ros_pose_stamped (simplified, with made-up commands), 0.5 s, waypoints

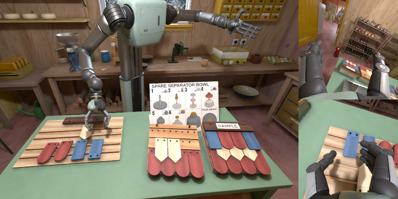R 297 -557 111, 57 -38 -73, -38 -91 17, 62, tips 0 -41 145, 23 38 146, 0 38 146, -23 39 146. L 626 264 542, 84 -54 -7, -50 -81 30, 126, tips 0 76 145, 23 -74 147, 0 -74 147, -23 -74 147. Base. Camera 902 -771 654, -60 59 -54, 70 72 0
right_pose: {position: {x: 0.2969, y: -0.5568, z: 0.1108}, orientation: {x: 0.918, y: -0.156, z: 0.333, w: 0.148}}
right_gripper: {position: 0.0615}
right_thumb: {thumb_x: 0.0000, thumb_y: -0.0408, thumb_z: 0.1448}
right_index: {index_x: 0.0230, index_y: 0.0383, index_z: 0.1464}
right_middle: {middle_x: 0.0000, middle_y: 0.0384, middle_z: 0.1465}
right_ring: {ring_x: -0.0230, ring_y: 0.0391, ring_z: 0.1464}
left_pose: {position: {x: 0.6259, y: 0.2645, z: 0.5422}, orientation: {x: 0.725, y: -0.095, z: 0.617, w: 0.290}}
left_gripper: {position: 0.1261}
left_thumb: {thumb_x: 0.0000, thumb_y: 0.0757, thumb_z: 0.1449}
left_index: {index_x: 0.0230, index_y: -0.0740, index_z: 0.1465}
left_middle: {middle_x: 0.0000, middle_y: -0.0740, middle_z: 0.1465}
left_ring: {ring_x: -0.0230, ring_y: -0.0740, ring_z: 0.1465}
base: {forward: 0.0000, left: 0.0000, turn_left: 0.000}

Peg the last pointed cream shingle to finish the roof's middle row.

right_pose: {position: {x: 0.1944, y: -0.5906, z: 0.0697}, orientation: {x: 0.939, y: -0.141, z: 0.277, w: 0.148}}
right_gripper: {position: 0.0620}
right_thumb: {thumb_x: 0.0000, thumb_y: -0.0410, thumb_z: 0.1452}
right_index: {index_x: 0.0230, index_y: 0.0382, index_z: 0.1464}
right_middle: {middle_x: 0.0000, middle_y: 0.0387, middle_z: 0.1465}
right_ring: {ring_x: -0.0230, ring_y: 0.0388, ring_z: 0.1464}
left_pose: {position: {x: 0.6257, y: 0.2643, z: 0.5423}, orientation: {x: 0.725, y: -0.096, z: 0.617, w: 0.290}}
left_index: {index_x: 0.0230, index_y: -0.0741, index_z: 0.1465}
left_middle: {middle_x: 0.0000, middle_y: -0.0741, middle_z: 0.1465}
left_ring: {ring_x: -0.0230, ring_y: -0.0741, ring_z: 0.1465}
base: {forward: 0.0001, left: 0.0002, turn_left: 0.000}
